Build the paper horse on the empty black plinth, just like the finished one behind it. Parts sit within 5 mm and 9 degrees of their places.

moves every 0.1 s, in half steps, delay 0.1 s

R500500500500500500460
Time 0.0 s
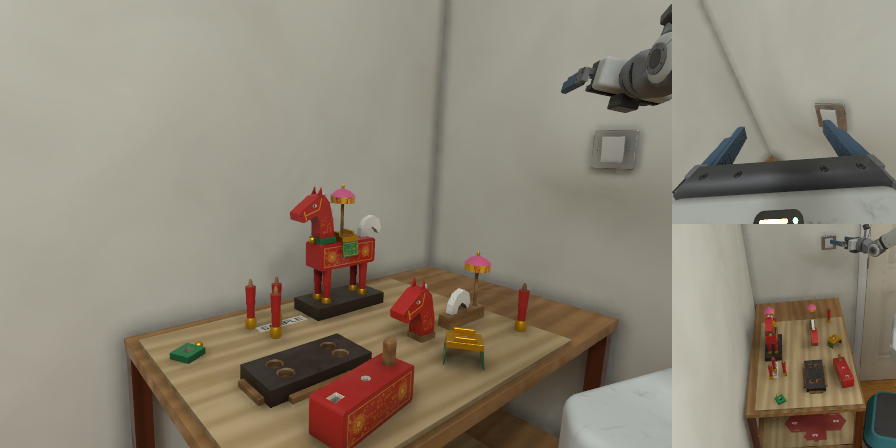C511 R621473453513507599597521486110e605416321

R497510503496500500460
R491528507488498504460
R485548511481496505460
R478566513474496507460
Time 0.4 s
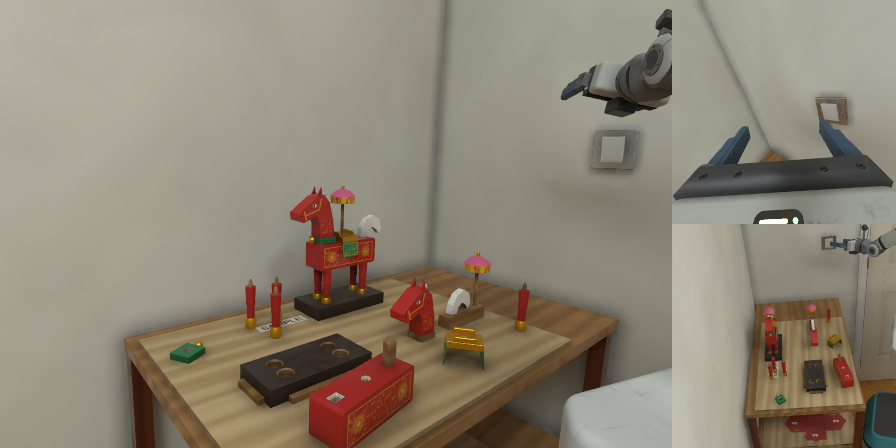C511 R620477454511513599597522486095e605416322

R474578511469496509460
R472582506467494509460
R471582502465494508465
R470580499465496508500
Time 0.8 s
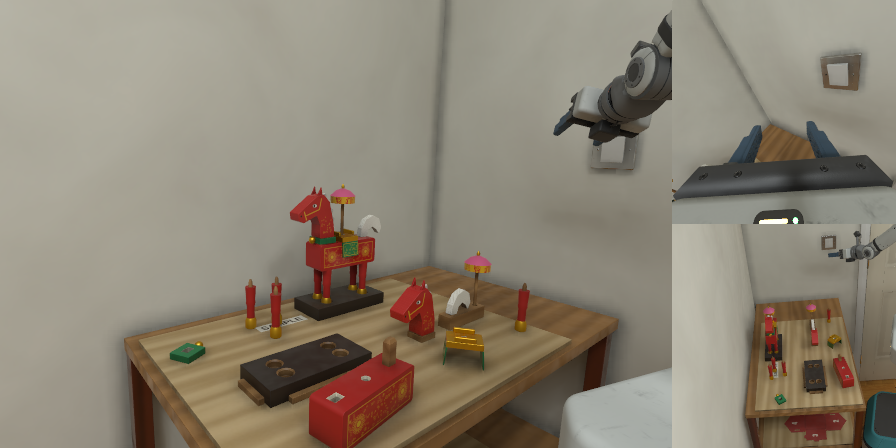C511 R614494457506535593596525484059e606415329

R467580496465496508500
R467580492466496506500
R468576488466496506500
R468576483464496505500
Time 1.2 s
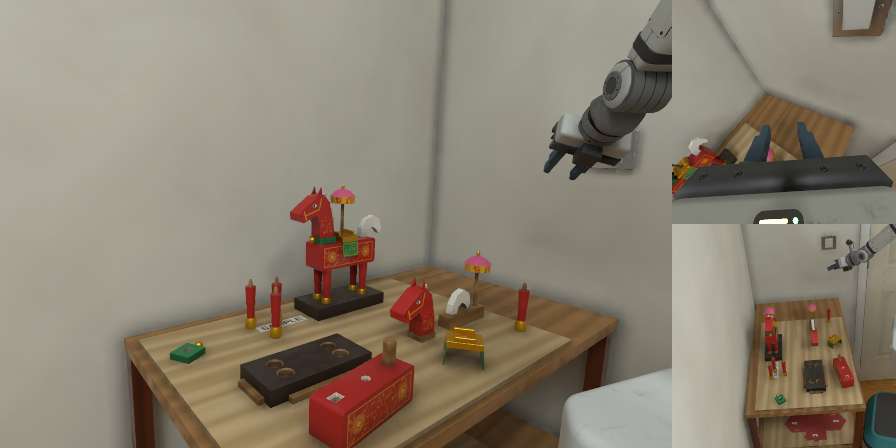C511 R607513455501561580595525480037e606415340

R467576479464496505500
R464574476464498503500
R463572473464498503500
R462572470465498502500
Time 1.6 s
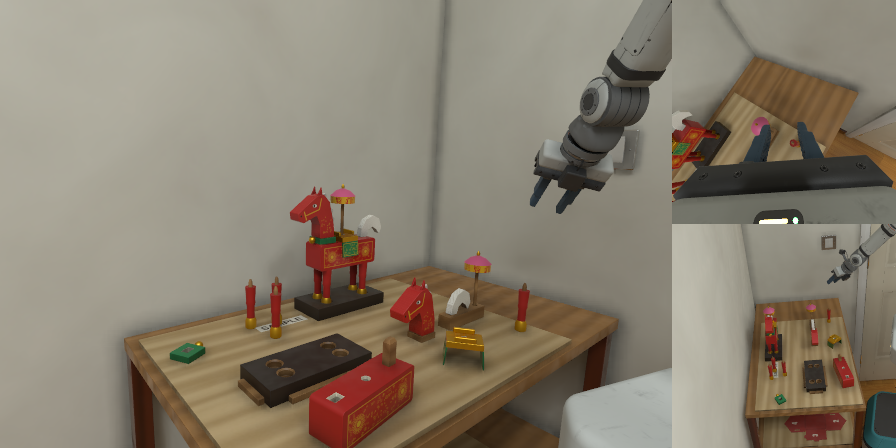C511 R600529450497579561594523475037e605417350

R468570471466500500500
R477568470465502495500
R489568474468506488500
R498564484475510482500
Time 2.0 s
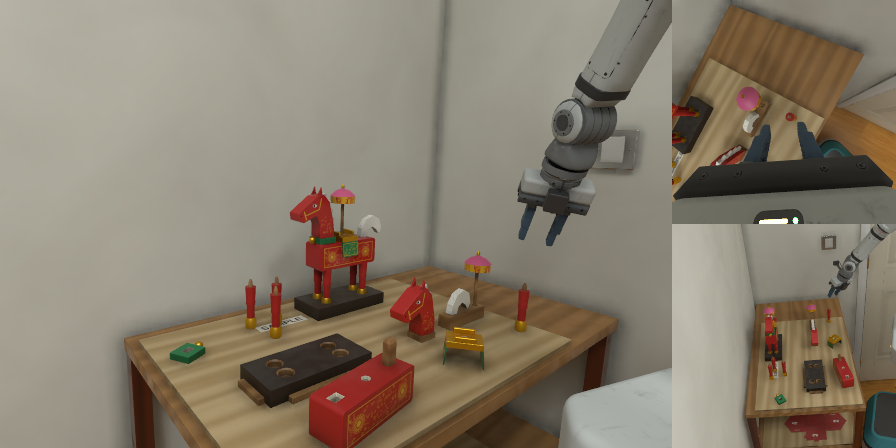C511 R595543445499591542594515470037e603419359

R500554494483508483500
R496540499490506488500
R494524500494504493500
R496510500
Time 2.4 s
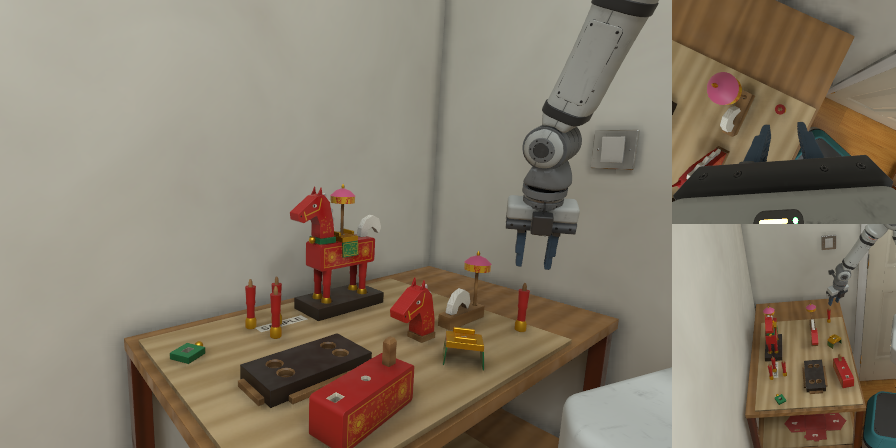C511 R594553444511595530593500464037e598423371

hold
hold
R501518509502500501497
R503538520502498501496
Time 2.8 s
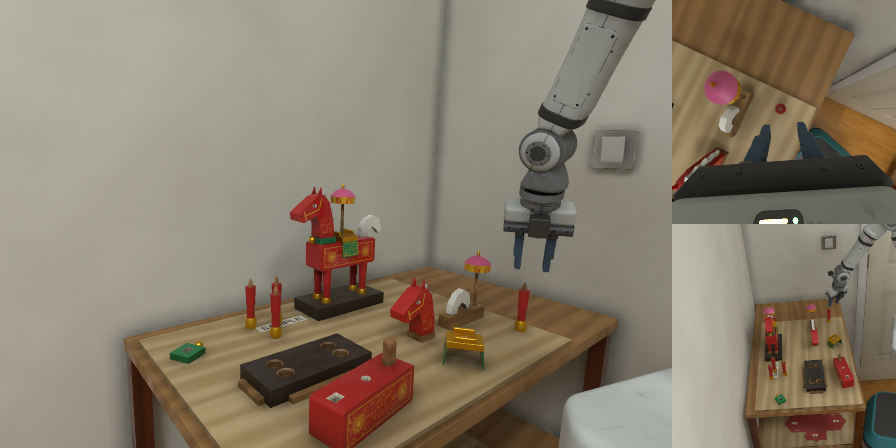C511 R594554444512595530593500464037e598424372

R504556529
R506566530500500500497
R506560524
R504546517500500500497
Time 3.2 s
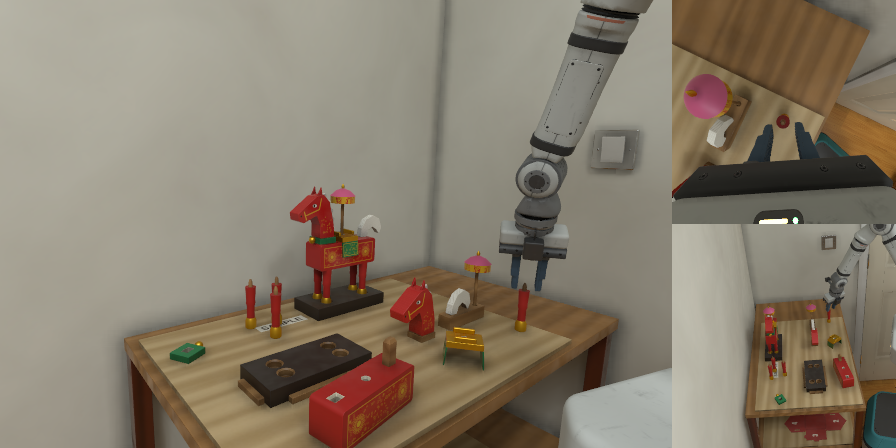C511 R595567450512595530593500464030e596430384

R504534512
R503528510502500501497
R502516505
R502504501500500500497
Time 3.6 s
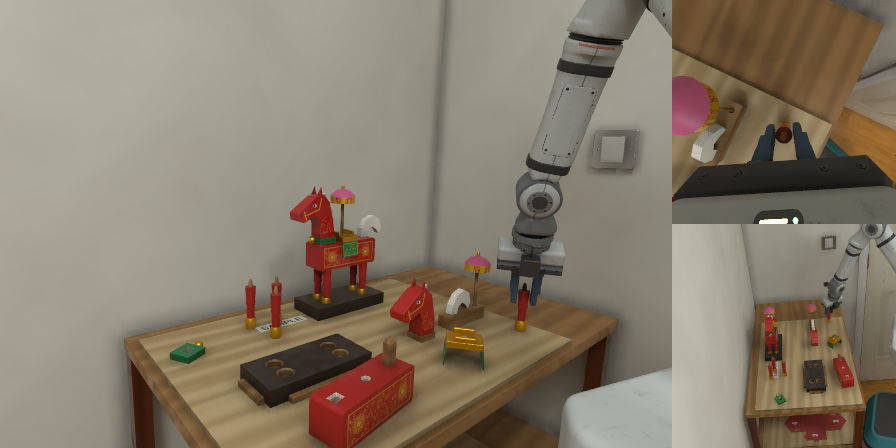C511 R596574453511594531593501464024e596436392

hold
R500500500500500500497
hold
hold
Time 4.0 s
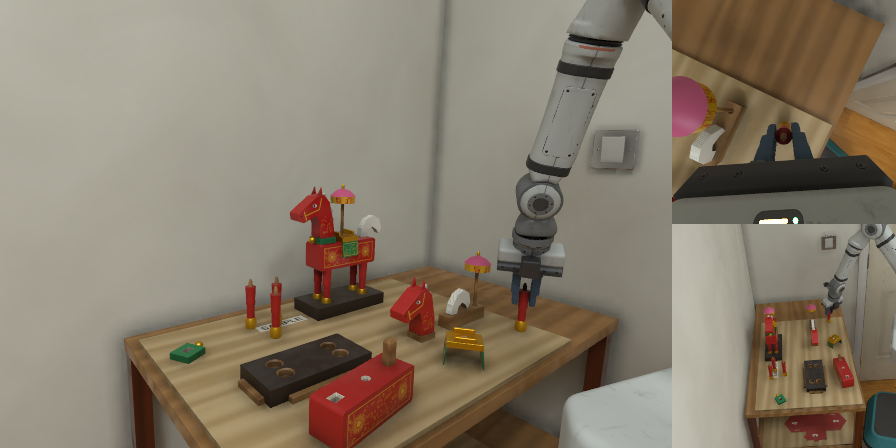C511 R596574453511594531593500464020e596436393

hold
R501484492500498500500
R501466481500496500500
R490450464500490500500
R473446449500486500500
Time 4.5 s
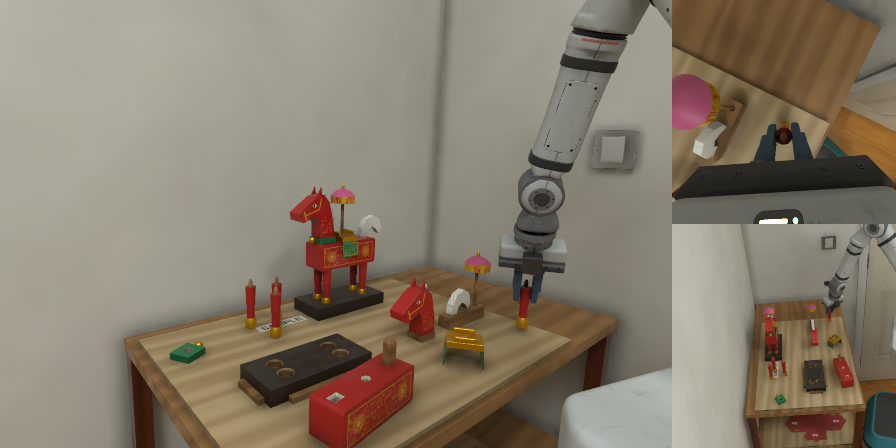C511 R596571451511594531594500465020e596434389

R449450442500484500500
R430458441500482500500
R416468444500480500500
R411474447500478500500
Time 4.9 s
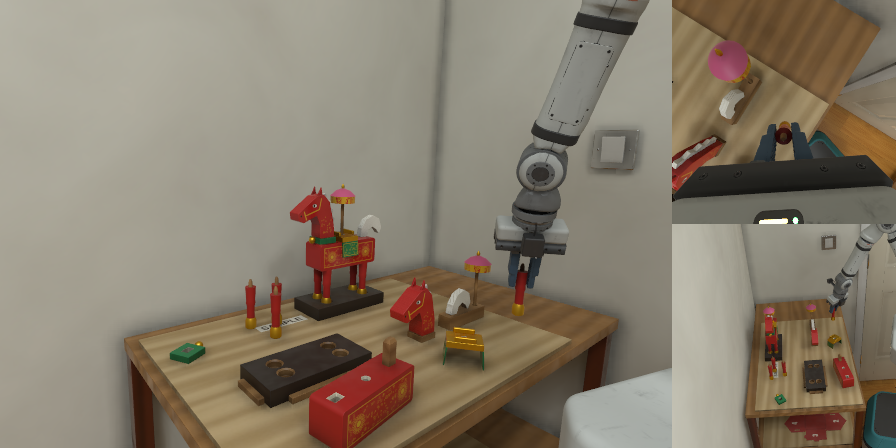C511 R586560439507594532597500477020e594425375

R407482451498478499500
R404486454498478499500
R401490458499476502500
R399494461499476502500
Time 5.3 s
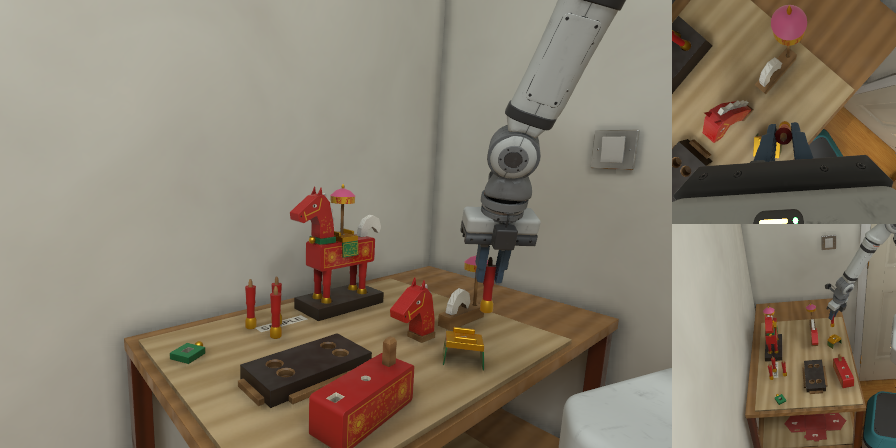C511 R566555429503594533600499492020e588422365

R398496463499476502500
R396500464500476500500
R397502467500478500500
R396504471499478502500
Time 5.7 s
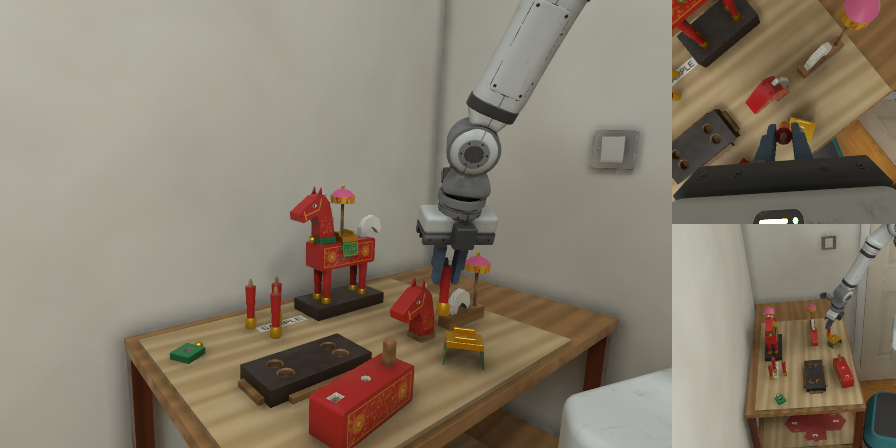C511 R542554420496594533599499512020e578424361

R396508475499478502500
R395512479500478500500
R394514485500478500500
R396518492499480502500
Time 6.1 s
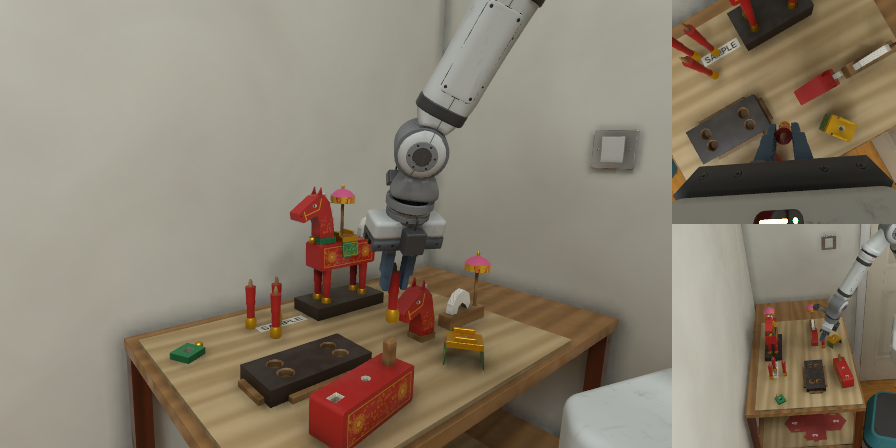C511 R522556415492594532597499526020e570427361

R409526503499484502500
R424530514499486502500
R450530517499490502500
R477526515500494500500
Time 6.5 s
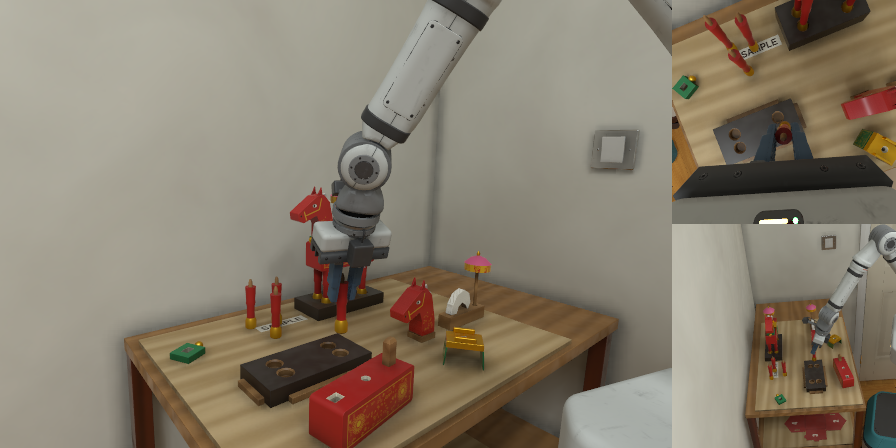C511 R500562417487595530592500539020e556435366

R495514509
hold
hold
hold
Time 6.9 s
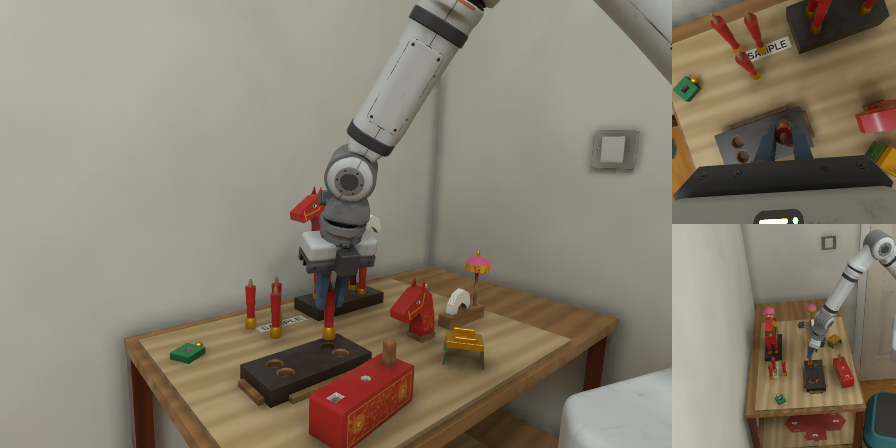C511 R499564418487595530591500541020e554437367

R500508500
R500518500
R498524499499500502500
R498522499
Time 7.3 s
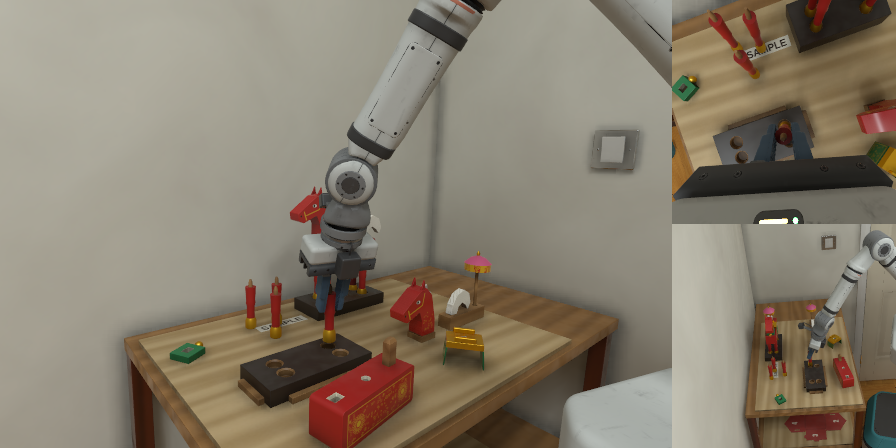C511 R499567418487595530591500541020e553439369

R500518500
R500514500
hold
hold
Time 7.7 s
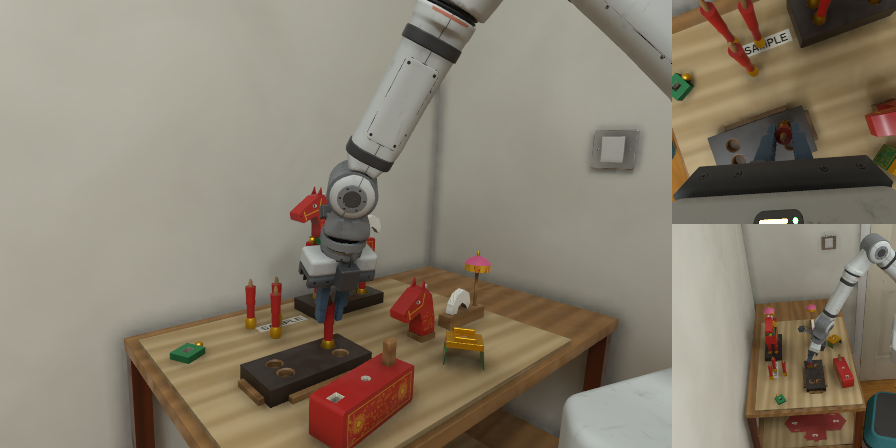C511 R499570418486594530591501541020e551440370

hold
R502500501500500500513
hold
hold
hold
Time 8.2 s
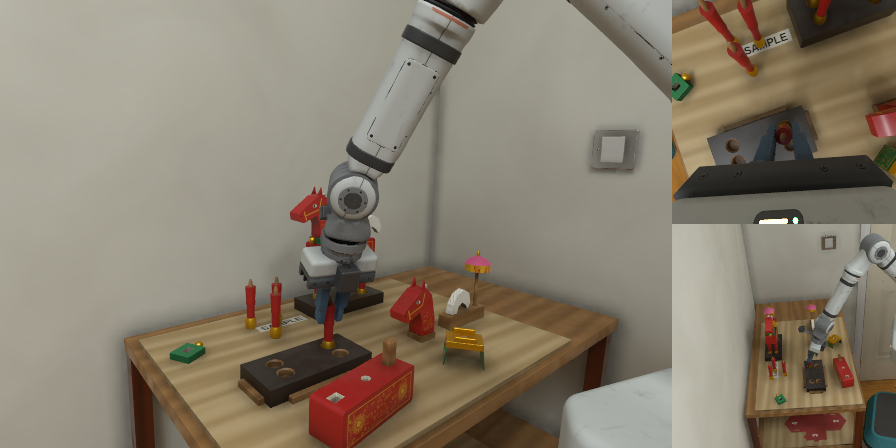C511 R499571418486594530591501541030e551440370

hold
hold
hold
hold
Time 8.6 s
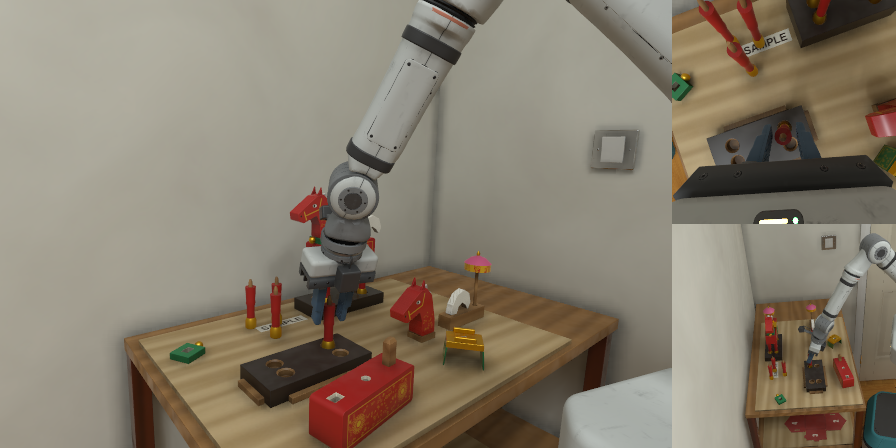C511 R499571418486594530591501541033e551440370

hold
R503480493
R505460487
R510438480
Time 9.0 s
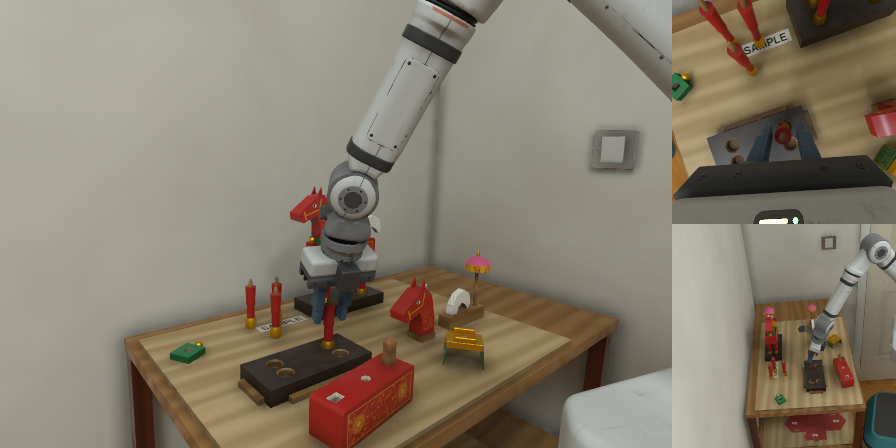C511 R499569418486594530591501541033e552439369

R508430479
R496438494501492498500
R480456512501484498505
R461474534500474500500
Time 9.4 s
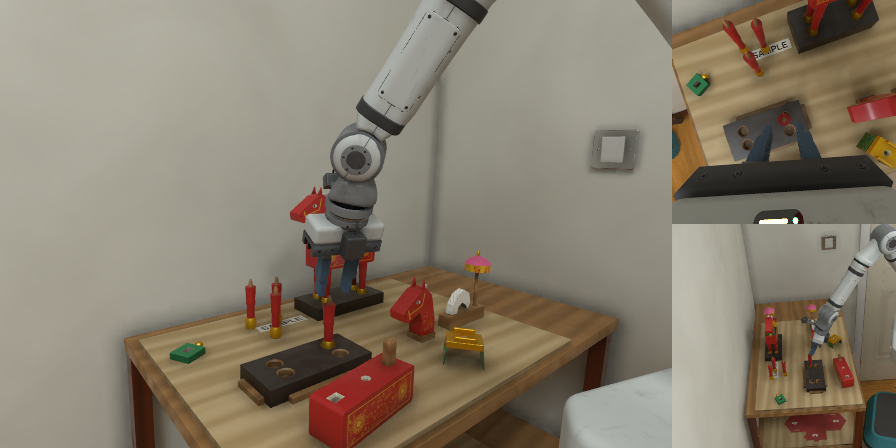C511 R499555415485594530590500544033e560432363

R447484548500468500500
R445494554500464500500
R445502554500462500500
R445508554500464500500
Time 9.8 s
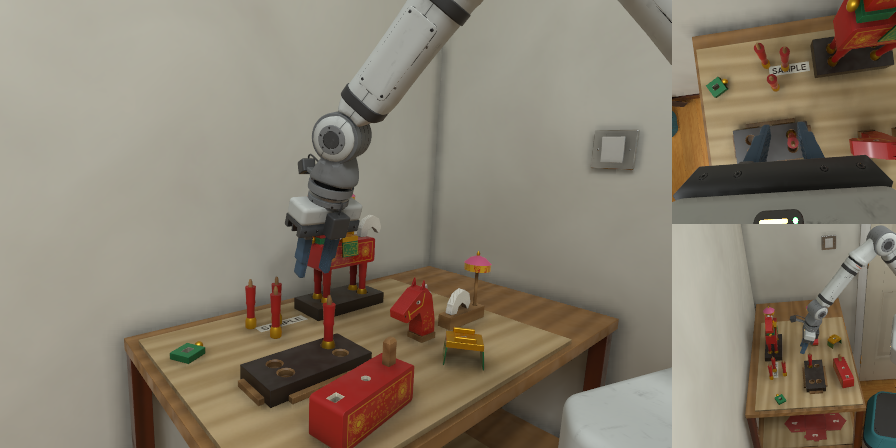C511 R490552424480594526579500561038e557435367

R448514551500466500500
R462520537502474501500
R479520522502482501500
R490512509
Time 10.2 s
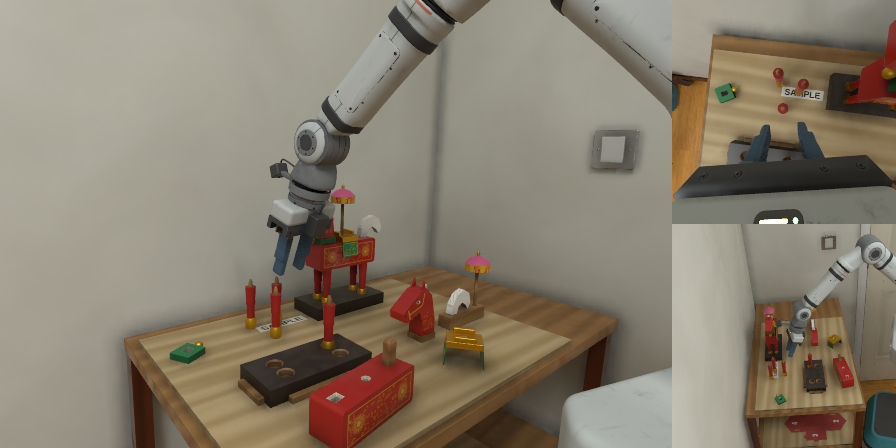C511 R480555434475595520562500578038e552443376

hold
hold
hold
hold
